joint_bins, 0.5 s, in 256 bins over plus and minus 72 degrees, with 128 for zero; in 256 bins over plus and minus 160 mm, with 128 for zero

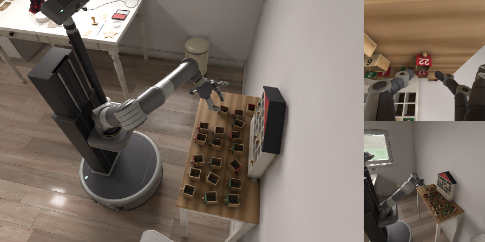R joints 37 47 95 113 -113 83 -25, 628 226 71, 64 0 -76, 5 100 5, 51, tips 0 -38 176, 30 125 157, 0 36 178, -30 124 157. Torso joints 464. Base. Camera 627 -616 1050, -14 56 -81, 97 24 -1

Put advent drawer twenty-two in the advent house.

126 130 122 131 124 125 135 83 128 130 128 128 128 128 128 126 128 128 128 128 128 128 128 128
